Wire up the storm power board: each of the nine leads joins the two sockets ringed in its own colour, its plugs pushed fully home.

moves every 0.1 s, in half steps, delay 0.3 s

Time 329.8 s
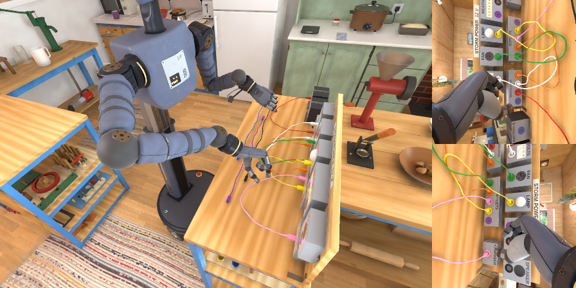C545 R533660366532575443590495543015t515526624i516568626m506544574r490540566l479539560e440589336 L559661467566572520461511591017t515475624i515431625m506456574r490460566l478461559e482664539

R490528557503532501500 L522528599499468505500
R489530556503532501500e561540536 L524532602497466507500
R488530554503532501500e562540542 L523530601497466507500
R488528554505534501500e557544545 L523530601500466507500
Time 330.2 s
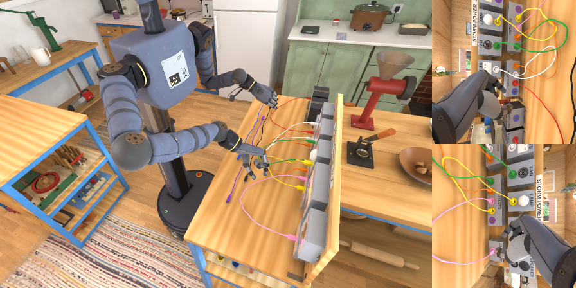C545 R531664373522577440596495529015t515526624i516568626m506544574r490540566l479539560e447595339 L561664478561574527450511586017t515475624i515431625m506456574r490460566l478461559e477662544

R488528554505534501500e553548550 L523530601500466507500
R488530554503532501500 L524530602500466507500
R488532554503532501500 L523530601499466505500
R489538548504532502500 L521534594499468505500
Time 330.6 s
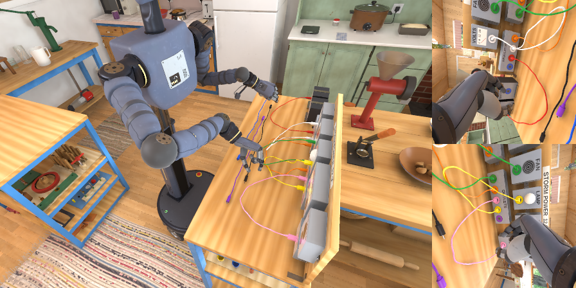C545 R528671385507579440600495504015t515526624i516568626m506544574r490540566l479539560e460604348 L565670500549578539429509570017t515475624i515431625m506456574r490460566l478461559e469659549

R491546543504530502500 L520538584499470505500
R492550530503522501500 L515546561499476505500
R496550516503516501500e511532533 L510552536499482503500
R499544505500510500500 L503548517501488502500
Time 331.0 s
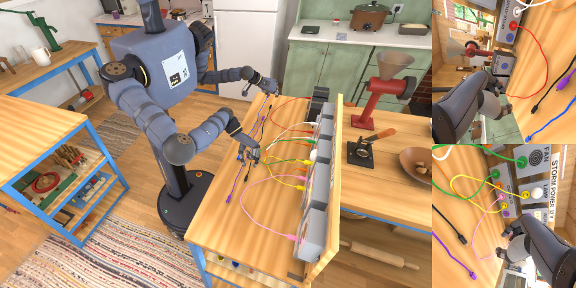C545 R525678396491581442598496480015t515526624i516568626m506544574r490540566l479539560e469616360 L570678522534581548414506550017t515475624i515431625m506456574r490460566l478461559e466658550

R500532500500506500500 L500538504501492502500
R500518500 L499522498
hold
hold
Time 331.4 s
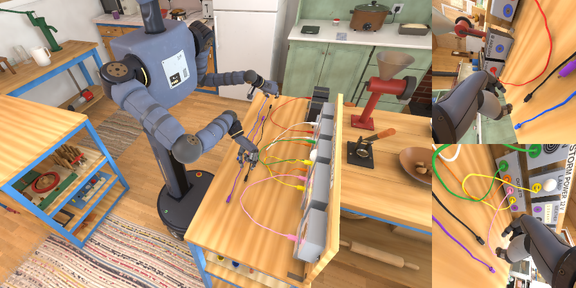C545 R523689401483582445594497467015t515526624i516568626m506544574r490540566l479539560e471623368 L572688532524582552407504537017t515475624i515431625m506456574r490460566l478461559e465660546

L500500500
R500502500498500501500i499499500 L500502500502500499500t500497500i500503500
R502518499487502505500t500506499i500493498l500500499 L499518498513498495500i501503500r500500499
R502536499473502509500t500502500i500498500l500501500 L498536497526498489500t501487497i502512497m500500498r500499498l501500498e486508473
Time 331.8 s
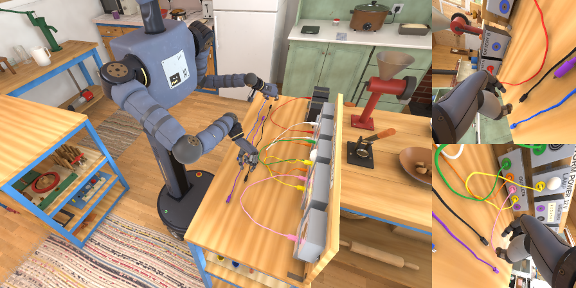C545 R523691401483582445594497466015t515526624i516568626m506544574r490540566l479539560e471625369 L572691532523582552407503536017t515475624i515431625m506456574r490460566l478461559e465661544

R503544501468502512500t501507499i501493499m500500499l500500499 L498546497532498488500t500498500i500502500m499500500r500499500l501500500e490506480
R504544502468502512500t500498500i500502500m500500501l500500501e514536566 L498546497532498488500t501489497i501510497m500500498r500500499l501500499e497504488
R502542503473502509500t500498500e500546558 L500542496529498490500t500505502i499496502m500500501r500500501l500500501e505504492
R500540500478502506500i499503501e492544549 L498538497523498491500e512502500
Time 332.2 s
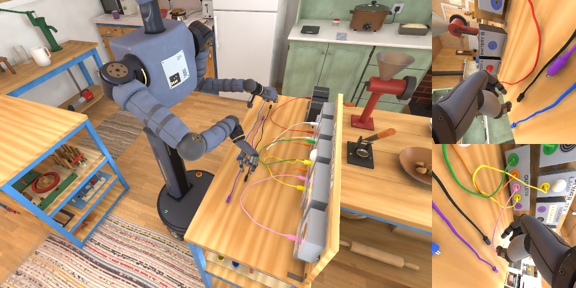C545 R523696400478573435594497465010t515529624i515565625m506544574r490540566l479539559e474627374 L572696532526573563406503535005t516467623i516438624m506456573r490460565l479461558e463662541

R499532498488502503500t500499501e489534532 L499530498513500495500e512500509
R500522500496500500500e489524516 L499522498t499503500e511498510
R500512500 L500512500e506498506
Lt501501500i500499500e504498502
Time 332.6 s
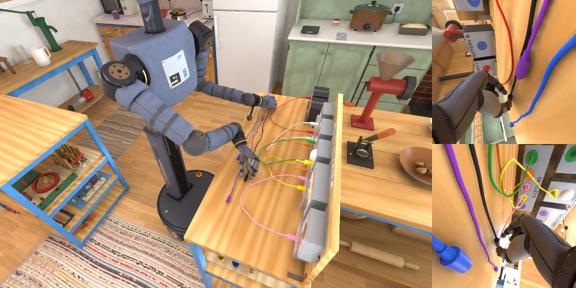C545 R524704400472558424593497464012t515528624i515566625m507544575r490540566l478539560e475636386 L571704532530558576406503534009t516470624i515436625m506456574r490460566l479461559e464663540

Rt502500500 Li500499500
Lt503501501
Rt502505500i500494500 Lt502497500i500504500
L499502503t502495500i500505500
R499500498t502506500i501493500e493508497 Lt502495500i501506500
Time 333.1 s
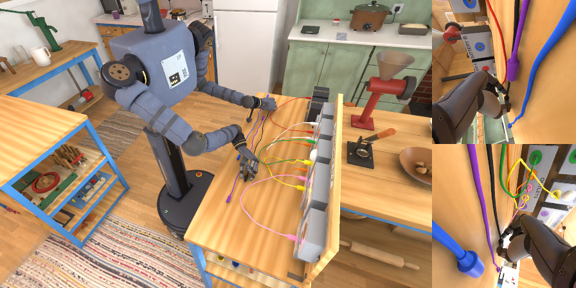C545 R524706400472557423593497464012t513528624i515566626m507544575r490540566l478539560e473639389 L572706532531557576406504535011t513472624i515435625m506456574r490460566l479461559e465662541

R500500500t502506500i501492499e492508498 L501500502t502495500i501506500
Rt501505500i501492500 Lt502495500i501507500
Lt501495500i501507499
Rt502507498i502492497m500500499l501500499 Lt501499500i501504499
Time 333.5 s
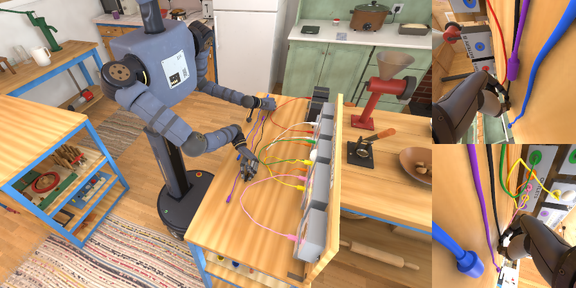C545 R523706400472557423593496464005t514532625i515560626m507544575r490540566l478539560e473639389 L572706532531557576406504535006t514468624i515438626m506456574r490460566l479461559e465662541

Rt503514495i503486494m500500497r500500497l501500497 Lt502493498i502510497m500500499r500500499l500500499
Rt503519493i503481491 Lt502486495i502516494m500500497r500500497l501500497
R499502498501500502500t502517494i503481492m500500497r500500497l501500497 Lt502483493i503519492
Rt502515495i503483494m500500497r500500497l501500497 Lm500500497r500500497l501499497
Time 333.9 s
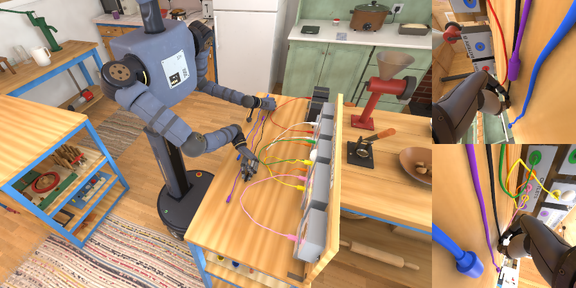C545 R524706400472557423593496464001t514534625i516558627m507544574r490540566l479539560e472640389 L572706532531557576406504535002t514466625i516441626m506456574r490460566l479461559e465662541

Rt502517494i503481493m500500497 Lt502482494i503519493m500500497r500500497
Ri503480492m500500497r500500497l500500498 Lm500500497l500500498
R500498500m500500497r500501497l500500498 L499498498m500500497r500500497l500500498
R499478498m500500497l500500498e495500487 L498472497
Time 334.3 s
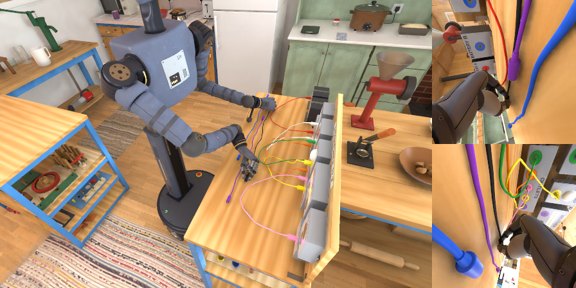C545 R524706400472557423593497464000t514535624i516557626m507544570r490540561l479539556e472640389 L572706532531557576406504535000t514465624i516443626m506456571r490460562l479460556e465662541

R499454494500498500500t502515495i503483494m500500497r500501498l500501498e491496473 L497446488t503485495i503516494m500500497r500499497l500499498
R495444473500496500500t502510497i502488496m500500497r500501498e489484451 L492438458500506500500t502490497i502511496m500500497l500499498
R491444450500492500500t502508498i502490497m500500497l500501499 L482448427500510500500t502491498i502509497m500500497
R488452433500488500500m500501498r500501499l500501499 L479456406502512499500m500499498r500499499l500499499
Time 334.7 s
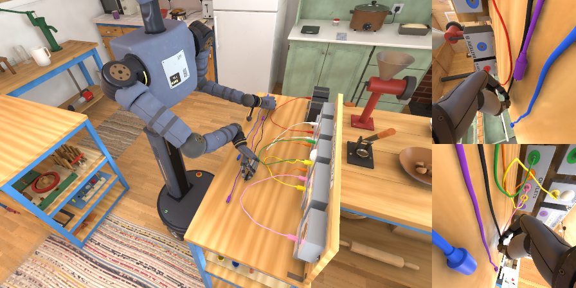C545 R524703400472557423593497464001t514535624i516557626m507544566r490541558l479539553e472640387 L572702531530558576406503535000t514465624i516443626m506456567r490460559l479460553e465662542

R487458424500486500500r499502499 L480460400502514499500i501509497e516510479
R487462419500486500500l500501500 L478464401500514500500r499499499e529506490
R488462421498486501500 L479466406501514502500t501489497i501510497r499499499e525510476
R487460424498486501500 L480466405501514502500t501490497i502509497e528512469
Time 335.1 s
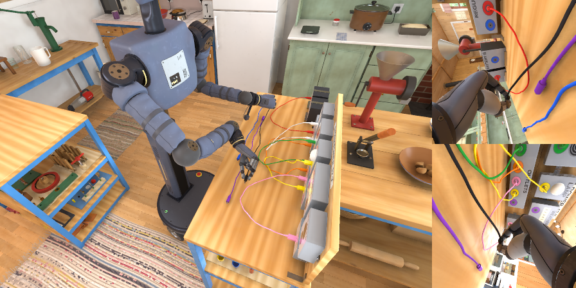C545 R522691388478558421596497471002t515534625i516557626m507545563r490542557l478541552e468634374 L568691515536557574409504542002t515466625i517443626m506455564r490459557l478459552e464663538

R486460422500484500500 L479464403500512500500e537512469
R488464421500480500500 L478464401500514500500i502510497e537514464
R487468424499476503500 L478466401500516500500t501491497i501509497e542512466
R489470434500474500500 L477472402500520500500e540508465
